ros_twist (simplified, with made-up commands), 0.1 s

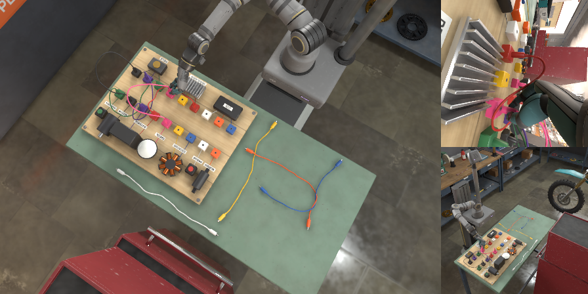R 461 -359 45, 44 -56 -70, 80 60 2, 0, tips 9 31 103, 13 49 106, 5 38 53. Base. Camera 787 75 1159, -20 -12 -97, -53 85 0

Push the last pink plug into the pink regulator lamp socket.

twist: {linear: {x: -0.008, y: -0.011, z: 0.001}, angular: {x: 0.06, y: -0.03, z: 0.05}}
gripper: {position: 0.000}
thumb: {thumb_x: 0.005, thumb_y: 0.010, thumb_z: -0.005}
index: {index_x: 0.005, index_y: -0.011, index_z: -0.010}
middle: {middle_x: 0.000, middle_y: 0.000, middle_z: 0.000}
cmd_vel: {linear: {x: 0.000, y: 0.000}, angular: {z: 0.00}}
